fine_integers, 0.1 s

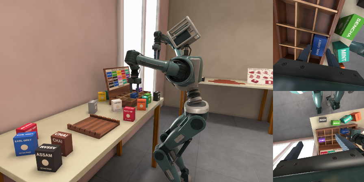R 299 -187 400, 0 0 -100, 0 100 0, 110. L 424 58 113, 1 -1 -100, -100 8 -1, 51. Base. Camera -45 1246 405, 34 -91 -22, -93 -36 2
29851,-18747,39976,-2,31413,17,11000,42433,5772,11293,-21277,23112,-229,5092,0,0,0

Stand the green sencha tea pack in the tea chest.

29843,-18720,39987,-8,31408,18,11000,42595,8219,14778,-21281,23114,-208,5092,22,-5,-1
